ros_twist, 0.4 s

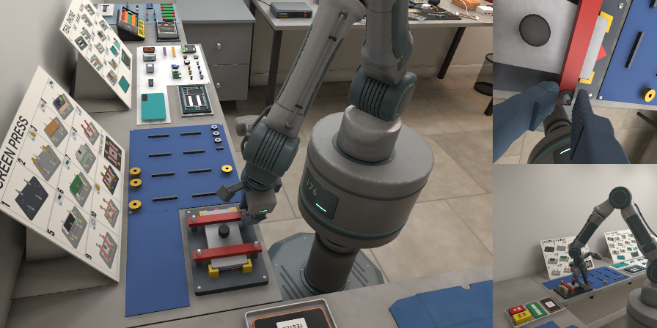R 438 62 54, -8 -35 -93, -28 -89 36, 21. Base. Camera 754 540 657, -41 -65 -64, -87 49 6

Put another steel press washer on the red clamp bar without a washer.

twist: {linear: {x: -0.003, y: -0.012, z: 0.052}, angular: {x: 0.00, y: 0.01, z: -0.09}}
gripper: {position: 0.021}
cmd_vel: {linear: {x: 0.000, y: 0.000}, angular: {z: 0.000}}
